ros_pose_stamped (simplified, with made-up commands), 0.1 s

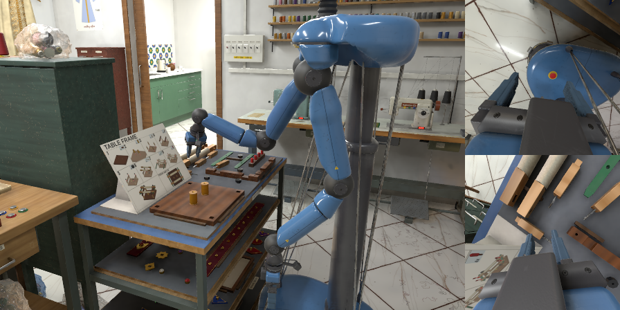R 602 -281 902, 26 -30 -92, -86 -50 -8, 36. L 176 216 513, 0 0 -100, 0 -100 0, 94. Base. Camera 154 1357 1436, 14 -94 -30, -99 -15 0
right_pose: {position: {x: 0.6025, y: -0.2806, z: 0.9020}, orientation: {x: 0.845, y: -0.495, z: 0.190, w: 0.065}}
right_gripper: {position: 0.0358}
left_pose: {position: {x: 0.1756, y: 0.2161, z: 0.5128}, orientation: {x: 1.000, y: -0.001, z: 0.002, w: 0.001}}
left_gripper: {position: 0.0940}
base: {forward: 0.0000, left: 0.0000, turn_left: 0.000}

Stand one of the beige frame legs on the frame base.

right_pose: {position: {x: 0.6094, y: -0.3421, z: 0.8997}, orientation: {x: 0.801, y: -0.566, z: 0.176, w: 0.091}}
base: {forward: 0.0000, left: 0.0001, turn_left: 0.000}
